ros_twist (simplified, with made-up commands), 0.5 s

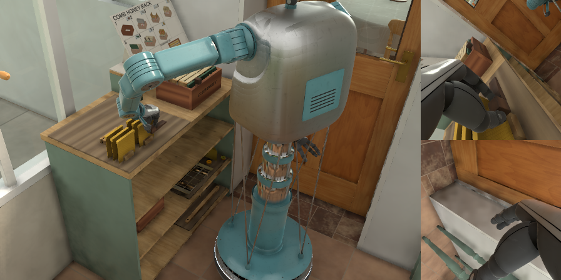R 60 -292 611, -85 -6 -52, 23 -93 -27, 96, tips 15 -12 123, 21 106 124, 4 106 125. L 304 403 892, 23 -11 -97, -40 90 -20, 9, tips 15 -30 124, 16 -64 125, 6 -44 65. Base. Camera -937 1025 1822, 66 -48 -58, -57 -82 3

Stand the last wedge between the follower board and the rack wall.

right_twist: {linear: {x: 0.000, y: 0.000, z: 0.000}, angular: {x: 0.00, y: 0.00, z: 0.00}}
right_gripper: {position: 0.096}
right_thumb: {thumb_x: 0.000, thumb_y: 0.000, thumb_z: 0.000}
right_index: {index_x: 0.000, index_y: 0.000, index_z: 0.000}
right_middle: {middle_x: 0.000, middle_y: 0.000, middle_z: 0.000}
left_twist: {linear: {x: 0.054, y: -0.116, z: 0.136}, angular: {x: 0.39, y: -0.19, z: -0.28}}
left_gripper: {position: 0.000}
left_thumb: {thumb_x: 0.000, thumb_y: 0.000, thumb_z: 0.000}
left_index: {index_x: 0.000, index_y: 0.000, index_z: 0.000}
left_middle: {middle_x: 0.000, middle_y: -0.002, middle_z: -0.001}
cmd_vel: {linear: {x: 0.000, y: 0.000}, angular: {z: 0.000}}
